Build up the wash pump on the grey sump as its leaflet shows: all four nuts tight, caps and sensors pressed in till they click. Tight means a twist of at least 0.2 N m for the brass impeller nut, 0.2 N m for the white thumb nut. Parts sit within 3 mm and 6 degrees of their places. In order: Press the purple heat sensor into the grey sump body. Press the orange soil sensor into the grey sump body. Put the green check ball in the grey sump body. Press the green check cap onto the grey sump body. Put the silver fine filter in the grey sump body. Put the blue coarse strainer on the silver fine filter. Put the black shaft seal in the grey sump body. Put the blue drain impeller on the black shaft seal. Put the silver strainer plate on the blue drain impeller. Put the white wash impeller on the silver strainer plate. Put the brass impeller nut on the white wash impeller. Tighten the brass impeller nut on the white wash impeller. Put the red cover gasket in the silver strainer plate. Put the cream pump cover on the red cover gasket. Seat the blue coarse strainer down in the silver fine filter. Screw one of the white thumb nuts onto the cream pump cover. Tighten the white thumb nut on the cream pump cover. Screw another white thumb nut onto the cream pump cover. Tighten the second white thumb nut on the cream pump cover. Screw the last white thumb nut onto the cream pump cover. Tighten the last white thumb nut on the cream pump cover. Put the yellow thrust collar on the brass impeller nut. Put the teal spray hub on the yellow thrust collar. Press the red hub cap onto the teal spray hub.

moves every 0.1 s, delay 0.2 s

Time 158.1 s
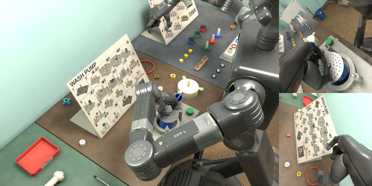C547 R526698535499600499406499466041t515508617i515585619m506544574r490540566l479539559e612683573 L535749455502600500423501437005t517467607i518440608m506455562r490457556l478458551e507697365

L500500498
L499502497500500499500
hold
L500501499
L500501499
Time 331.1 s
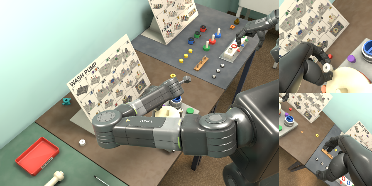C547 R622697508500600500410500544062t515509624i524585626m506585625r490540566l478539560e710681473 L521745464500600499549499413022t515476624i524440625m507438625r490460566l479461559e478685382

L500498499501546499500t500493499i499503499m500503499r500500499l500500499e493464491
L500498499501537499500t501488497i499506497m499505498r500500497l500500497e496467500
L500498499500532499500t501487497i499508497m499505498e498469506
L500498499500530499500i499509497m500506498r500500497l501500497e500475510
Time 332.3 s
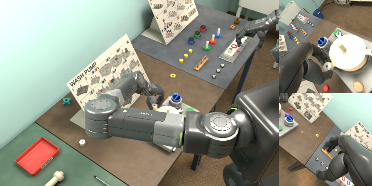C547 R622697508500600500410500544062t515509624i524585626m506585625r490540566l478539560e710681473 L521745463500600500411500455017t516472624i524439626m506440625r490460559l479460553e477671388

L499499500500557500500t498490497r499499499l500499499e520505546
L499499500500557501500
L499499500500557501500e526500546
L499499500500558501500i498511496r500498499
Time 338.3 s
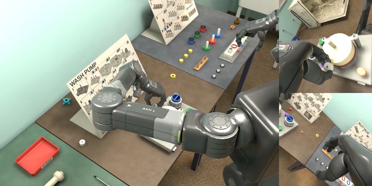C547 R622697508500600500410500544062t515509624i524585626m506585625r490540566l478539560e710681473 L521745463500600500401500512017t516472624i524440626m507440626r490459557l478459552e482674401

L498499501500557501500e527499542
L499499501500557501500
L499499501500557501500t498490498r500499499
L499499502500558501500e520492523
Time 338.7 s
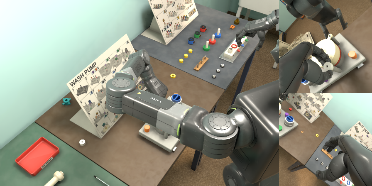C547 R622697508500600500410500544062t515509624i524585626m506585625r490540566l478539560e709681473 L521745463501600500439500579017t516471624i524439626m506439625r490458556l478458551e492674417

L499499502500548501500t499494499i499507498m500504499r500499500
L500499502500529501500t501499500i500501500m500501500r500501500
L500499501500503501500t501501500i500499500m500500499
L499500501501474501500t501502500i499499500m500499500e495502495
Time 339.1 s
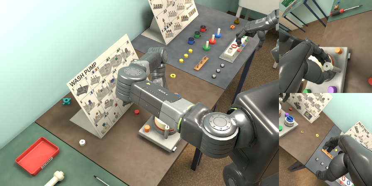C547 R622697508500600500410500544062t515509624i524585626m506585625r490540566l478539560e710681473 L521745463501600500506500600018t514471624i525439626m506438626r490457556l478458551e497672423

L499500501501453500500t500503499i499499499m500499499
L499499500500444500500t500504499i499499499m500499499
L500499499500443500500t500507500i499492499m500494499r500500503l500502502e480506475
L500499499500443500500t500504501i499492499m500493500r500501503l500501503
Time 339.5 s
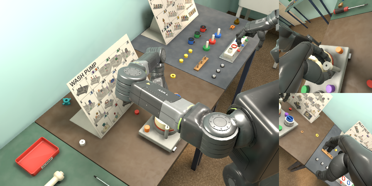C547 R622697508500600500410500544062t515509624i524585626m506585625r490540566l478539560e709682473 L521746463500600500467500594024t515474624i525435626m506435626r490458556l478458551e493674419

L500499499501444500500t500501501m500494500r500501507l500501504e475502462
L500500498501444499500i500499500m500499500
L500499498501444499500i500502500r500500503l501502504e476497454
L499499498500444499500r500500502
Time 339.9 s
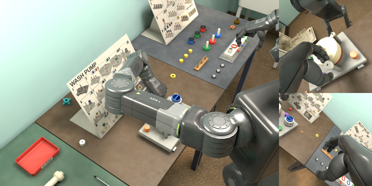C547 R622697508500600500410500544062t515509624i524585626m506585625r490540566l478539560e710681473 L521746464499600500409499542035t515478624i524427625m506428625r490460561l478459554e484675404

L499498498500444499500r500500502l501501503
L500498498501449500500r500500502e487489462
L501499499501453500500r500500502l500500502e491481472
L501499499501460500500
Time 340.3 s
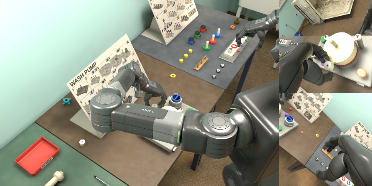C547 R622697508500600500410500544062t515509624i524585626m506585625r490540566l478539560e710681473 L520746463500600499406499466033t515477624i524429625m506429625r490460564l479461558e477672387

L501499499501466500500
L501498498501470500500
L501499498500471499500e499498490
L501499498500470499500e499513489
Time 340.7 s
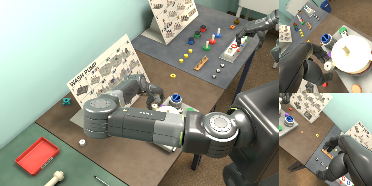C547 R622697508500600500410500544062t515509624i524585626m506585625r490540566l478539560e710681473 L520746464499600500436499423033t515477624i524429625m506429625r490460566l478461560e475665381

L501500499500468500500e499524488
L500499500501468500500e501528491
L500499500500464500500e503531497
L500499500500456500500
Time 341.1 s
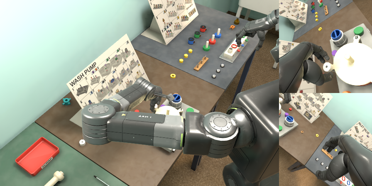C547 R622697508500600500410500544062t515509624i524585626m506585625r490540566l478539560e710681473 L521746463500600499474499403033t515477624i524429625m506429625r490460566l478461560e475673377

L500499500501448501500
L500498501501445501500
L501499500500452500500t500495500i500505500m501504500
L501500500500472500500m501505500
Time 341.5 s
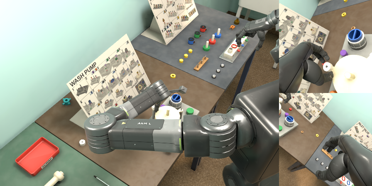C547 R622697508500600500410500544062t515509624i524585626m506585625r490540566l478539560e710681473 L520746463500600500537500407033t515477624i524429625m506429625r490460566l478461560e478684384

L500500499499489501500t500495500i500505500m500505500
L499500499499498501500t499500500i500505500m500505500
Li500505500m500505500
Li500505500m500505500
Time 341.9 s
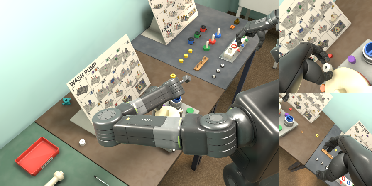C547 R622697508500600500410500544062t515509624i524585626m506585625r490540566l478539560e710681473 L521746463500600500567500426024t515473625i524434625m506434625r490460566l478461560e480687390

L500499499i500505500m500505500
L500499499500509500500t500499500i500505500m499500500e496493494
L501499499500529500500i500506500m500499500
L500500498500547500500t500494499i500502499m500503499
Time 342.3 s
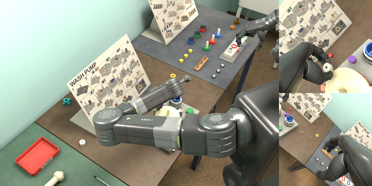C547 R622697508500600500410500544062t515509624i524585626m506585625r490540566l478539560e710681473 L520746464500600500566500425020t515475625i524440626m507439626r490460566l478461560e480686389

L499499497500555500500t500489498i499502499m500506498r500500498l501500498e488476465
L499499497500554500500t500485496i498505497m500508497r500500497e490465478
L499499498501545499500i498507497l501499497e494464492
L498499499501537499500r500500497e497469500
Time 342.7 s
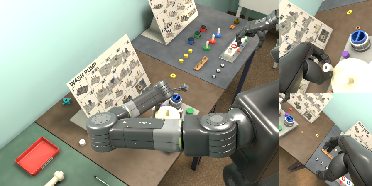C547 R622697508500600500410500544062t515509624i524585626m506585625r490540566l478539560e710681473 L521746463499600499508499400018t516472625i524441626m506439626r490460565l479461559e475677378

L498499500500534499500r500500497l501500497e499474506
L498498500500532500500t498488497m499508497r500500497l500500498
L497498500501529500500r500500497l500500498
L497499500501528500500r500499497l500500498
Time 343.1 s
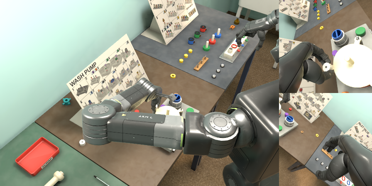C547 R622697508500600500410500544062t515509624i524585626m506585625r490540566l478539560e710681473 L521746463500600499457499410017t517472624i524441625m507439626r490460561l479460555e475666380

L497499501500530500500
L497499501500536500500t497488497r500499498l500499498
L497499501500542500500e506510523
L497499501501547500500
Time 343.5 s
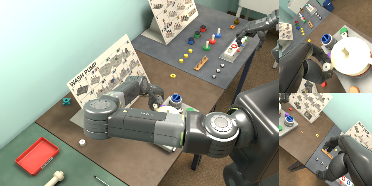C547 R622697508500600500410500544062t515509624i524585626m506585625r490540566l478539560e710681473 L521746463500600499424499435017t517472624i524440625m506439626r490459558l479460553e476669384

L498499502500552500500t496489497r499499499l500499499
L498499502500555500500e518508545
L498499502500558500500
L498499502500558500500t495489497r500499499e525501547
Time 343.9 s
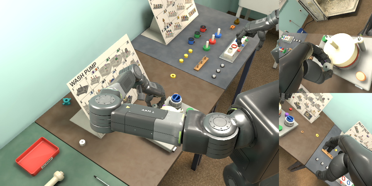C547 R622697508500600500410500544062t515509624i524585626m506585625r490540566l478539560e710681473 L521746463500600500400500496017t517471624i524440626m506439626r490458557l478459552e480673398

L499499503500556500500
L499499503500557501500
L500499503500557501500e526495535
L501498503500557501500
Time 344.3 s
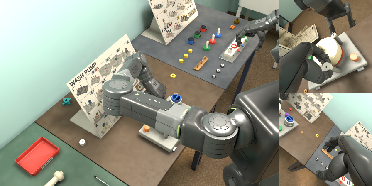C547 R622697508500600500410500544062t515509624i524585626m506585625r490540566l478539560e710681473 L520746462500600500428500569017t516471624i524440626m506438626r490457556l478458551e490674414

L501498502500557500500e520489524
L501499502500546500500t499495499i499505499m500505498
L502498502500526500500t501500500i500499500m500501500
L502499501500496501500t501501500m500499500
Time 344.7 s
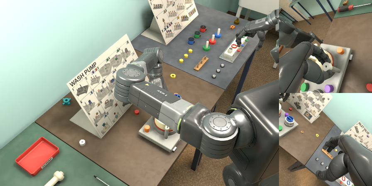C547 R622697508500600500410500544062t515509624i524585626m506585625r490540566l478539560e710681473 L520746463501600500497500600017t515471624i524440626m506437626r490457556l478458551e497670423

L501499500500468500500t500502500i500499500
L501500500501450500500t500503500i499499499m500499499
L501499500501444500500t500504500i499499499m500499499e482506479
L501499499500444500500t500506500i499492499m500493499r500500503l500501501
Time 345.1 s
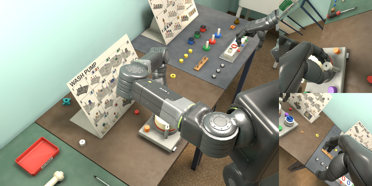C547 R622697508500600500410500544062t515509624i524585626m506585625r490540566l478539560e710681473 L520746463500600499481500598022t515472624i525436626m506434627r490457556l478458551e495673421

L500499499500443499500t500504500m500493499r500501504l501502505e476502468
L500499498501444499500t500502500i499493499m500496499r500503505l500501504
L499499498501443500500i500499500r500502505l500501503
L499499498501444500500i500501500m500501500r500500504l500500502e477498455
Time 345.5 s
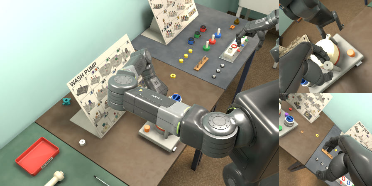C547 R622697508500600500410500544062t515509624i524585626m506585625r490540566l478539560e710681473 L521746464500600499417500556034t515477624i524428625m506428625r490458559l478460554e486674408

L499499498501445499500r500499503
L499498499501447499500r500500502l501500502e484489459
L500499498501450499500i500501500r500500502
L501499499501455500500l500500502e492480475
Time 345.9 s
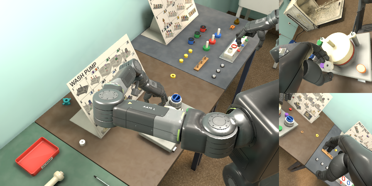C547 R622697508500600500410500544062t515509624i524585626m506585625r490540566l478539560e710681473 L520746464500600500402500480034t515477624i523428625m506429625r490459564l478460557e478672390

L501499498501462500500r500500501
L501499499500468500500l500500501
L501499498500472499500
Re500499500 L501499499500473499500e499499492
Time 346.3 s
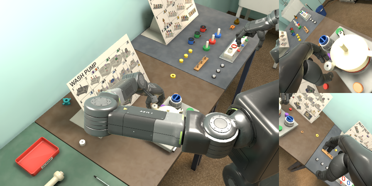C547 R622697508500600500410500544062t515509624i524585626m506585625r490540566l478539560e710681473 L520746463499600500430500428033t515477624i523429625m506429625r490459566l478460559e475664383

Re500499500 L502499498500472500500e498514488
L501500499500470500500e498524487
L500499500501468500500e500529490
L499499500500464500500e502532495
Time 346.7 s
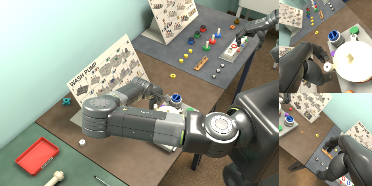C547 R622697508500600500410500544062t515509624i524585626m506585625r490540566l478539560e710681473 L521746463500600499462499407033t515477624i523429625m506429625r490459566l478461559e475668379

L499499500500456501500
L500499500500450501500
L501498501501445500500
L501499500501451500500t500497500i500503500m500503500
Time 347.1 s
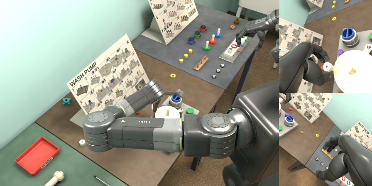C547 R622697508500600500410500544062t515509624i524585626m506585625r490540566l478539560e710681473 L520746463500600499517499401033t515477624i523429625m506429625r490459566l478461559e476679381

L500499500500469501500t500495500i500504500m500504500
L499500499499488501500i500504500m500504500
Lt500496500i500504500m500504500
Lt500501500i500504500m500504500
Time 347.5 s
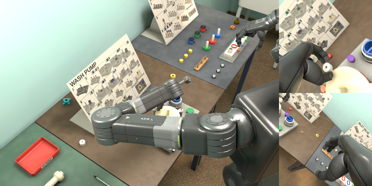C547 R622697508500600500410500544062t515509624i524585626m506585625r490540566l478539560e710681473 L521745464500600500566500425027t515475624i523432625m506432625r490459566l478461559e480685390

Li500504500m500504500
Li500504500m500505500
L500499500500505500500i500504500m500505500
L501499500500524500500i500504500m500505500e492489482
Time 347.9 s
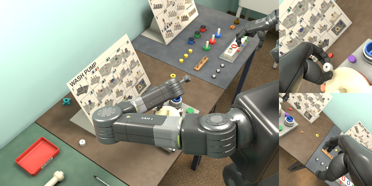C547 R622697508500600500410500544062t515509624i524585626m506585625r490540566l478539560e710681473 L520746463500600500567500425023t515475624i523437625m506437625r490459566l478461559e480685390

L501499499500544500500i500504500m500499500
L500499497500552500500i500505500
L500499497500552500500t500498500i500501500m500501500e491475474
L500499498501546499500t500493499i499503499m500505499
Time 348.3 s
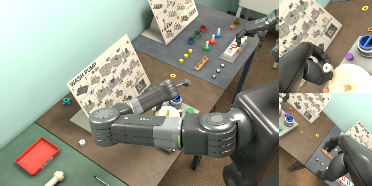C547 R622697508500600500410500544062t515509624i524585626m506585625r490540566l478539560e710681473 L521746464500600499532499405021t515476625i524441626m506439626r490459566l478461559e476680381

L500499499501539499500t500489498i499506498m500507498r500500497l501500498e496478493
L501499499500536499500t500486497i498508497m500507497e498474504
L500499499500534500500t500488497r500500497l501499497
L499499499500530500500t501487497i498510497m500508497r500500497
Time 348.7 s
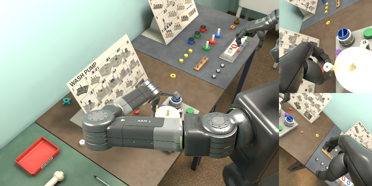C547 R622697508500600500410500544062t515509624i524585626m506585625r490540566l478539560e710681473 L521746463499600499471499404018t516473624i524440626m506440625r490459564l479461558e475670378

L499499499501530500500l500500498
L499499499500530500500t500487497r500500497l500500498
L499499499500535500500e503508514
L499499499500542500500t499487496r500499497l500499498
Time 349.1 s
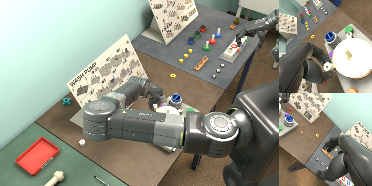C547 R622697508500600500410500544062t515509624i524585626m506585625r490540566l478539560e710681473 L521746463499600500434500425017t517473624i524440626m506441625r490459561l479460555e475669382

L499499499500548500500
L499499499499553500500e513510538
L498499499499556500500t498488497r500499498l500499498
L498499500500557500500
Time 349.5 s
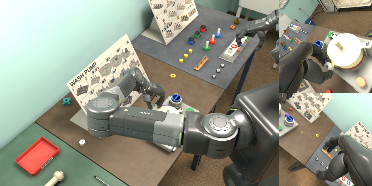C547 R622697508500600500410500544062t515509624i524585626m506585625r490540566l478539560e709682473 L521746463500600500403500475017t517472624i524439626m506441626r490459558l478459553e478673393

L498499500500558500500e525502548
L498499500500557501500r499499499
L498499500500557502500
L498499501500557502500e525496533
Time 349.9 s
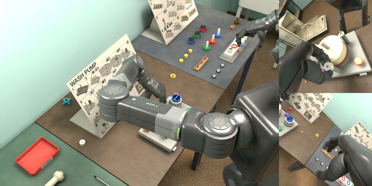C547 R622697508500600500410500544062t515509624i524585626m506585625r490540566l478539560e710681473 L521746463501600500414501552017t516472624i524439627m506441626r490458557l478458551e487674410

L498499501500557502500
L498499501500557501500e520491524
L498499502500548501500t499494498i499506498m500505498
L498499502500526501500t500499500i500501500m500501500
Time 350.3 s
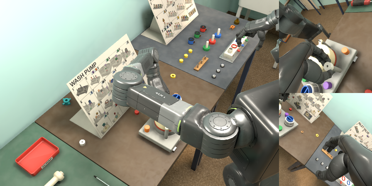C547 R622697508500600500410500544062t515509624i524585626m506585625r490540566l478539560e710681473 L521746463501600500477500597017t516471624i524439627m506440626r490457556l478458551e496672422

L498499502501499502500t500501500i500499500m500499500
L498499501501471501500t500502500
L498500501501452501500t500503500i499499499m500499499e488506487
L499500500500444500500t500504500i499499499m500500499
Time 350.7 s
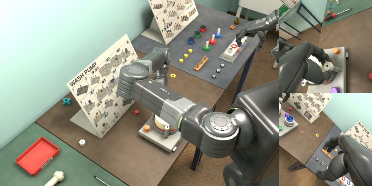C547 R622697508500600500410500544062t515509624i524585626m506585625r490540566l478539560e710681473 L521746463500600500501500600020t516472624i525436627m506437627r490457556l478458551e496672422

L499499500500442501500t500508500i499491499m500492499r500502502l500501501
L499499499500443500500t500505500i499491498m500491498r500501504l501502505e476504467
L499499498500443500500t500502500i499494499m500493499l500501503
L499499498500442500500t500498500i500500499m500499500r500501506l501501505e474500455
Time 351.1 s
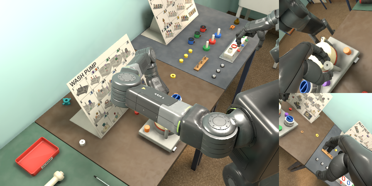C547 R622697508500600500410500544062t515509624i524585626m506585625r490540566l478539560e710681473 L521746464500600500432500573032t516478624i524430626m507432626r490459557l478459552e489674413

L499499498501443500500i500502500l501501504
L499499498501443500500i500502500r500501505e479493454
L500499498501445499500t499500500r500500502l500500502
L500499498501450499500i500501500r500500502l500500501
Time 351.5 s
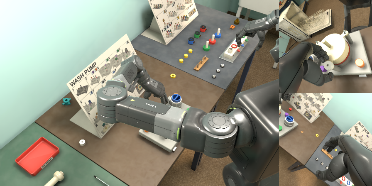C547 R622697508500600500410500544062t515509624i524585626m506585625r490540566l478539560e710681473 L520746464499600500400499502034t516477624i523428625m507428625r490460564l479461558e479673395

L501499498500453500500e491484471
L501499499500460500500
L501498499501467500500e497481490
L501499498501472499500
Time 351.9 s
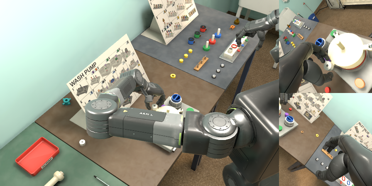C547 R622697508500600500410500544062t515509624i524585626m506585625r490540566l478539560e710681473 L520746463499600499422499437033t515477624i523429625m507429625r490460566l479461559e475668383

Re500499500 L501498499501472499500e498498492
L501499499500471499500e499514488
L501500499500469500500e499525488
L500499499500468500500e501529491
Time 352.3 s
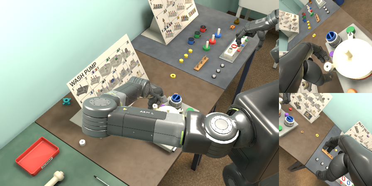C547 R622697508500600500410500544062t515509624i524585626m506585625r490540566l478539560e710681473 L521746463500600500454500411033t515477624i523429625m507429625r490460566l479461559e475667379

L499499499500463501500e503531497
L499499500500455501500
L501499501501448500500
L501498501501445500500
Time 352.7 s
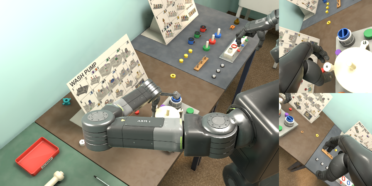C547 R622697508500600500410500544062t515509624i524585626m506585625r490540566l478539560e710681473 L520746463500600499500499400033t515477624i523429625m507429625r490460566l479461559e476678378

L501499500500453500500t500497500i500503500m500504500
L501499500500471501500t500496500i500504500m500505500
Lm500505500
Lt500496500i500504500m500505500
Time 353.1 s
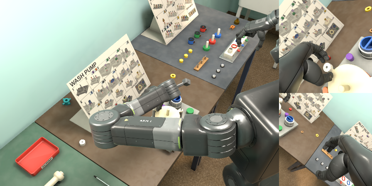C547 R622697508500600500410500544062t515509624i524585626m506585625r490540566l478539560e710681473 L521746463501600501563500423030t515476624i523431625m507431625r490460566l479461559e480686389

L499500498499500500500t500501500i500504500m500505500
Lt500502500m500505500
Li500504500m500505500
L500499499500508500500i500504500m500501500
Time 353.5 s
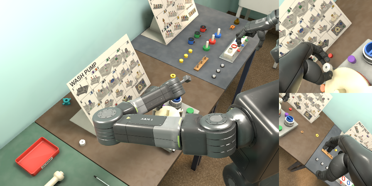C547 R622697508500600500410500544062t515509624i524585626m506585625r490540566l478539560e710681473 L521746463500600500567500425023t515474624i523436625m507437625r490460566l479461559e480687390

L500499499500529500500i500504500e490486477
L501499498500547500500i500504500
L500499498500555500500i500504500e488476466
L500499498500554500500t500498500i500499500m500501499e490468477
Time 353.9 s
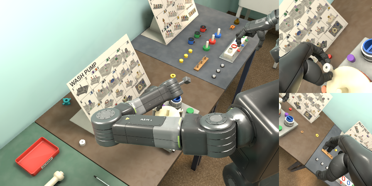C547 R622697508500600500410500544062t515509624i524585626m506585625r490540566l478539560e710681473 L521746464500600499546499411022t515476624i523440625m507438626r490460566l479461559e477682383

L500499498501545499500t501493499i499503499m500504499r500500499e494464492
L500498499501538499500t501489498i499505498m499506498r500500497l500500497e497468501
L500499499500533499500t501488497i499508497m499507497l501500497e499472507
L500499499500531500500r500500497
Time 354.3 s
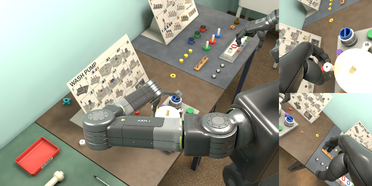C547 R622697508500600500410500544062t515509624i524585626m506585625r490540566l478539560e710681473 L521746463499600499479499402019t515473624i524439626m507439625r490460566l479461559e475670378

L499498499500529500500t500488497i499508498m500506498r500500497l501499498
L499498499501529500500l501499498
L499498499500530500500r500500497l500500498
L499499499500536500500i498509497r500499497l500500498
